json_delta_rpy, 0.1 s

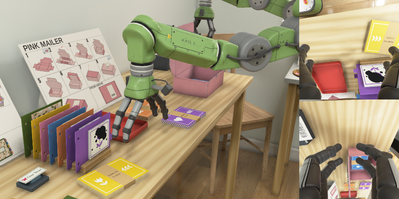R 597 -352 963, -2 16 -99, -100 0 3, 30, tips 19 -23 146, 18 23 147, -18 23 147, -18 -23 147. L 449 536 872, -1 -2 -100, 16 99 -2, 126, tips 18 88 138, 18 -88 138, -18 -88 138, -18 87 138. Base. Camera 25 1335 1278, 42 -84 -34, -89 -46 2

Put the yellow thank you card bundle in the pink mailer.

{"left": {"position": {"x": -0.3, "y": 29.1, "z": -1.1}, "rotation": {"roll": -0.2, "pitch": 0.0, "yaw": -0.9}}}
